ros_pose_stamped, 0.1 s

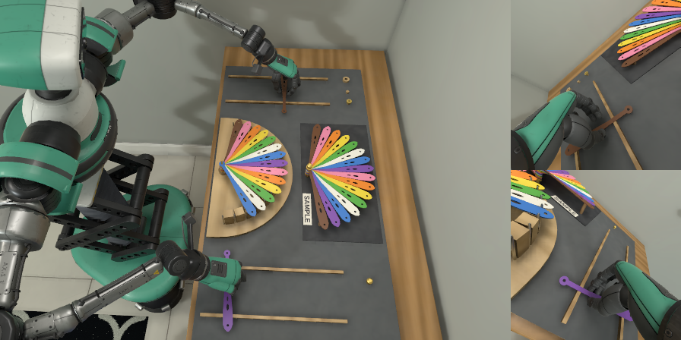R 472 -319 825, -1 0 -100, 100 1 -1, 8, tips 14 33 125, 24 54 126, 7 57 125, -10 41 62, -21 40 56. L 615 315 848, 1 0 -100, -100 4 -1, 20, tips 15 -29 125, 23 -64 125, 7 -65 126, -10 -41 66, -22 -39 59. Base. Camera 557 -574 1768, -3 52 -85, 100 4 -1
right_pose: {position: {x: 0.4719, y: -0.3190, z: 0.8254}, orientation: {x: -0.704, y: -0.710, z: 0.003, w: 0.004}}
right_gripper: {position: 0.0078}
right_thumb: {thumb_x: 0.0138, thumb_y: 0.0326, thumb_z: 0.1255}
right_index: {index_x: 0.0238, index_y: 0.0538, index_z: 0.1259}
right_middle: {middle_x: 0.0066, middle_y: 0.0569, middle_z: 0.1251}
right_ring: {ring_x: -0.0101, ring_y: 0.0405, ring_z: 0.0617}
right_little: {little_x: -0.0211, little_y: 0.0397, little_z: 0.0557}
left_pose: {position: {x: 0.6155, y: 0.3154, z: 0.8482}, orientation: {x: -0.694, y: 0.720, z: -0.004, w: 0.004}}
left_gripper: {position: 0.0202}
left_thumb: {thumb_x: 0.0152, thumb_y: -0.0290, thumb_z: 0.1247}
left_index: {index_x: 0.0233, index_y: -0.0639, index_z: 0.1252}
left_middle: {middle_x: 0.0065, middle_y: -0.0646, middle_z: 0.1257}
left_ring: {ring_x: -0.0095, ring_y: -0.0405, ring_z: 0.0657}
left_little: {little_x: -0.0215, little_y: -0.0388, little_z: 0.0595}
base: {forward: 0.0000, left: 0.0000, turn_left: 0.000}

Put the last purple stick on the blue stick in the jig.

right_pose: {position: {x: 0.4731, y: -0.3170, z: 0.8340}, orientation: {x: -0.704, y: -0.710, z: 0.003, w: 0.003}}
right_gripper: {position: 0.0000}
right_thumb: {thumb_x: 0.0151, thumb_y: 0.0413, thumb_z: 0.1235}
right_index: {index_x: 0.0231, index_y: 0.0508, index_z: 0.1249}
right_middle: {middle_x: 0.0064, middle_y: 0.0550, middle_z: 0.1242}
right_ring: {ring_x: -0.0102, ring_y: 0.0413, ring_z: 0.0603}
right_little: {little_x: -0.0210, little_y: 0.0405, little_z: 0.0551}
left_pose: {position: {x: 0.6161, y: 0.3152, z: 0.8478}, orientation: {x: -0.693, y: 0.721, z: -0.003, w: 0.005}}
left_gripper: {position: 0.0201}
left_thumb: {thumb_x: 0.0152, thumb_y: -0.0287, thumb_z: 0.1247}
left_index: {index_x: 0.0233, index_y: -0.0638, index_z: 0.1252}
left_middle: {middle_x: 0.0065, middle_y: -0.0654, middle_z: 0.1258}
left_ring: {ring_x: -0.0096, ring_y: -0.0404, ring_z: 0.0651}
left_little: {little_x: -0.0214, little_y: -0.0388, little_z: 0.0595}
base: {forward: -0.0001, left: 0.0000, turn_left: 0.000}
